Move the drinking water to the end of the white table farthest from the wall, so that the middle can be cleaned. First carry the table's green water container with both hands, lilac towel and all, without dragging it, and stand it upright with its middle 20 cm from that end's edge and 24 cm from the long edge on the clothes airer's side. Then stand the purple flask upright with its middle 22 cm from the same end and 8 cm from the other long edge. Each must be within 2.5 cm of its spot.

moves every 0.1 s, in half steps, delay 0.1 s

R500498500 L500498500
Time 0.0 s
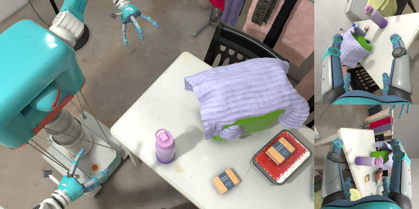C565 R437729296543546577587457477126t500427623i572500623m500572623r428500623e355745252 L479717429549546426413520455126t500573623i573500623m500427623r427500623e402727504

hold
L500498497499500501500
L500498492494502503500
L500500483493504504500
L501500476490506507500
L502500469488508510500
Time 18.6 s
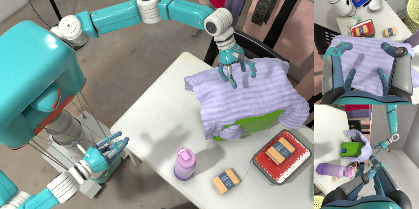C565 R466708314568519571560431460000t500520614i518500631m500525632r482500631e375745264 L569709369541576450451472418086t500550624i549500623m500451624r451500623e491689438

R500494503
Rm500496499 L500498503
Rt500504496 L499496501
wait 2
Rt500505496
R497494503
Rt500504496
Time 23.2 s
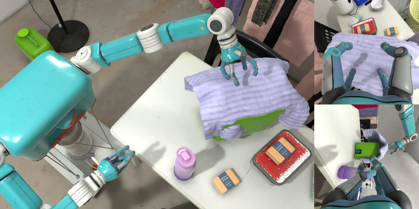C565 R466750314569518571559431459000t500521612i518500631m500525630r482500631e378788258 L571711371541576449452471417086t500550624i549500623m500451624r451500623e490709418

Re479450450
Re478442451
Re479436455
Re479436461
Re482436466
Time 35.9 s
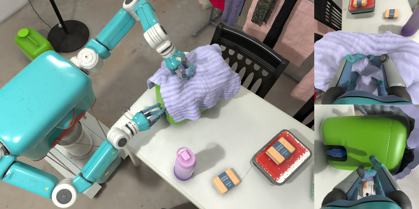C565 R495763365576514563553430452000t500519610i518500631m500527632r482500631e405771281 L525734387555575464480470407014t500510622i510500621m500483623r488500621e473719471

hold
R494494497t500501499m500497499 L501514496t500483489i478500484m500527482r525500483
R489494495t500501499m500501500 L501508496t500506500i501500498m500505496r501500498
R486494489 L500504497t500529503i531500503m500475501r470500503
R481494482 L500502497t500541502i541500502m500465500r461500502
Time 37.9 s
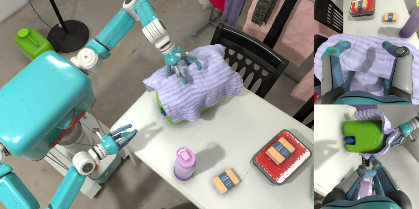C565 R465756338576514563552430452000t500520610i518500631m500529632r482500631e381774251 L525728387556574463479469407092t500553623i553500623m500447623r447500622e473719470

R465486464 L500522503
R465486464m500497500 L500522503r470500492
R465488464t500501499m500499500e452476466 L499520504
R465488464m500498500 L494514506r472500493
R464488466m500496500 L489502509r474500493
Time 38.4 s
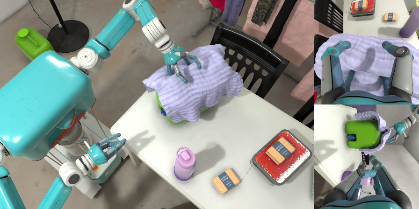C565 R455753327576513563552430452000t500520610i518500631m500529633r482500631e369769242 L524728387556574463479469407092t500553623i553500623m500447623r443500622e473718470

R465486464 L485486513r477500493
R465486464 L479468516r484500495
R467488468m500497500 L481450515r495500498
R471490472 L486436509r516500505
R478492479 L493438504r524500506
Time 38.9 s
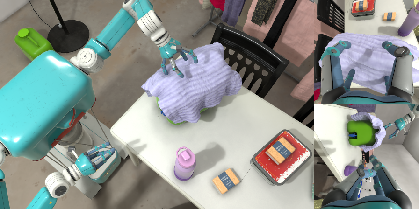C565 R445751318576514563553430452000t500520610i518500631m500529632r482500631e355762235 L520720391555575464479471407092t500553623i553500623m500447623r421500617e473717470

R484494485 L497448503r522500505
R490494490 L497466503500500500500r514500502
L499484501
R499498501t500501499
Rt500501498
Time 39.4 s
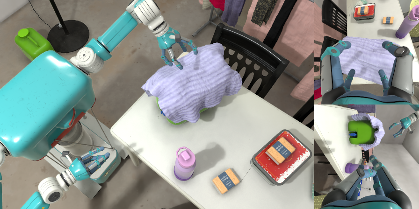C565 R442750314576514563553430452000t500519610i518500631m500529632r482500631e349758232 L519709391555575464479471407093t500553623i553500623m500447623r445500623e477716464

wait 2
Rt500501499
R500500500
Rt500501499m500498499
hold
R499498501t500501499
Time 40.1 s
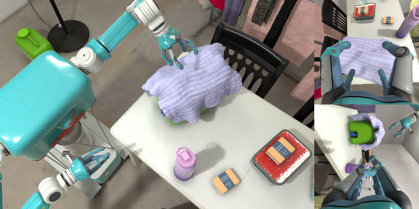C565 R442750314576514563553430452000t500518610i518500631m500528632r482500631e349758233 L519709391555575464479471407092t500553623i553500623m500447623r447500623e477716464

L499498501
Rt500501499m500499499
R499490501t500501498m500499499 L499490501e497494503
R499478501t500500499m500500499e500488503 L497478503e499484501
R497466503t500501498m500500499e499482507 L496464502e501474499
R497458503m500500499e497472509 L496456502e503466497
R499448501499500499500t500501499m500501499e497464509 L499448501e504462493
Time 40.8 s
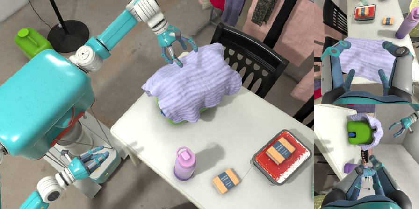C565 R442746314576514563553430452000t500517610i518500631m500527632r482500631e349756233 L519704391555575464479471407092t500553623i553500623m500447623r447500623e478712464

R499444501m500501499e499460507 L499444501e507462490
R499452499t500501499m500501499e497462506 L497450500e504462493
R499458499t500500499m500501499e494466506 L499458501e500464500
R499458501m500501499e497464506 L499458501e500464500
R500458503t500501499m500501499e497464506 L500458500499500499500e500464500
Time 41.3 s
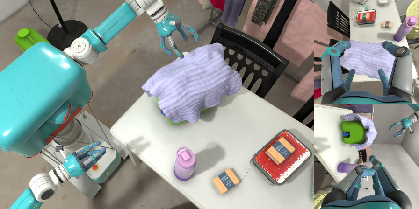C565 R442733314576514563552429453000t500517610i518500631m500527632r482500631e348745235 L519691391555575464479471407092t500553623i553500623m500447623r447500623e479702462

R499460501t500499500m500502499e497466506 L500460500e500464500
R499458499t500501499m500502499e496466504 L499458501e500462497
R500460500t500500499m500502499e497468506 L497460500e500464497
R499460501t500501499m500502499e497466506 L499458499e500462497
R499458501m500502499e497466506 L500458500e500462497
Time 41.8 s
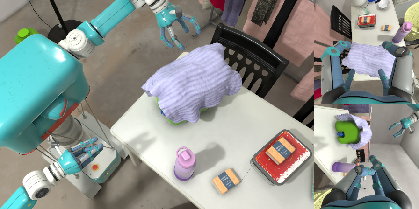C565 R442722314576514563552429452000t500516610i518500631m500526632r482500631e347735237 L519680391555575464479470407092t500553623i553500623m500447623r447500623e479692461

R499460501t500501500m500503499e497468506 L499460501e501462499
R499458501501500501500t500500501m500503499e497468506 L499458501e501462499
R500456500t500501500m500503499e497468506 L500456500e500460497
R500464500t500499501m500503499e499474507 L500464500501500501500e500462500
R500474500t500502498m500503499e496482507 L500476500e499470504
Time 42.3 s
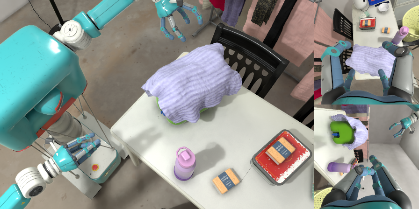C565 R442711314576514563553430452000t500515611i518500631m500526632r482500631e347726238 L519669391555575464479470407092t500553623i553500623m500447623r447500623e479681460

Rt500501499m500503499e497496506 L500486500
Rm500503499 L499494501
Rm500502499
R499494501m500502499
Rm500502499
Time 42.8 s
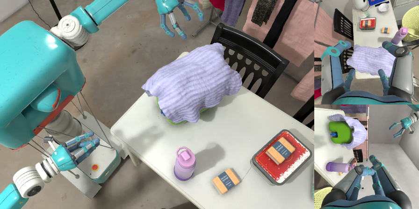C565 R442708314576514564553430452000t500516611i518500631m500526632r482500631e346724239 L520667391555576464479471407092t500553623i553500623m500447623r447500623e479677461

Rm500503499
Rt500501499m500503499 Lt500501500i503500500m500498500r497500500
Rm500502499 Lt500506501i513500500m500493501r489500499
Rm500502499 Lt500511501i530500494m500486501r471500495
Rm500502499 Lt500515500i531500491m500483500r465500490
Rm500502499 Lt500514499i527500488m500487499r473500489
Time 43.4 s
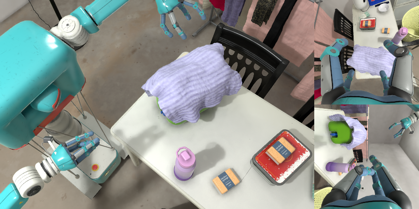C565 R442708314576514564553430452000t500516611i518500631m500526632r482500631e346724239 L520666391555576464479471407106t500559624i566500623m500440624r435500623e479677461

Rm500502498 Li517500490
Li510500493r492500493
Rt500501499 Li505500496r492500493
Rt500502500m500502499 Lt500499500m500501500r493500494
Rt500503500m500498500 L498502493501502499500t500490500m500510500
